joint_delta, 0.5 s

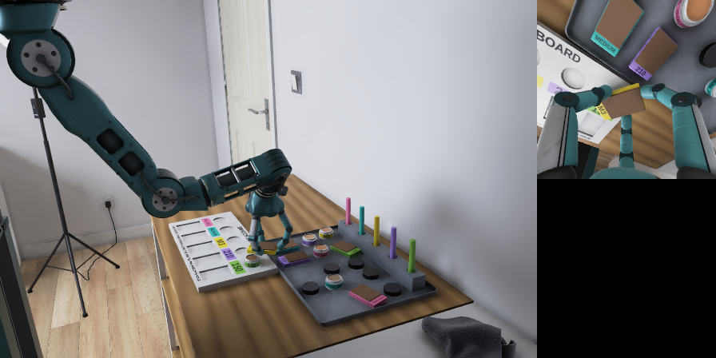R joints -2 25 76 40 -101 93, 510 81 69, 0 -1 -100, 11 -99 1, 49, tips 0 -33 152, 28 16 152, -29 17 152. Torso joints 747. Base. Camera 170 -941 618, 31 89 -32, 94 -34 -6

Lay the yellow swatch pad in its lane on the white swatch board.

R342438596509435481485t500513495i486492495m517490493 B500500500
